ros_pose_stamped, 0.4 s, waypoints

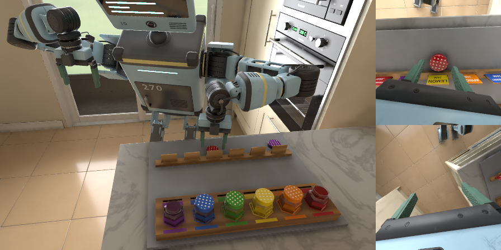R 360 -223 255, 0 0 -100, 0 100 0, 110. L 368 264 52, 0 0 -100, -6 100 0, 67. Base. Camera 1033 298 608, -80 -16 -58, -19 98 0
right_pose: {position: {x: 0.3598, y: -0.2226, z: 0.2547}, orientation: {x: 0.000, y: -1.000, z: 0.000, w: 0.000}}
right_gripper: {position: 0.1100}
left_pose: {position: {x: 0.3676, y: 0.2638, z: 0.0517}, orientation: {x: -0.029, y: 1.000, z: 0.000, w: 0.002}}
left_gripper: {position: 0.0666}
base: {forward: 0.0000, left: 0.0000, turn_left: 0.000}

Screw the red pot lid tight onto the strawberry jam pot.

left_pose: {position: {x: 0.3678, y: 0.2644, z: 0.0256}, orientation: {x: -0.029, y: 1.000, z: 0.000, w: 0.003}}
left_gripper: {position: 0.0376}
base: {forward: -0.0001, left: 0.0001, turn_left: 0.000}
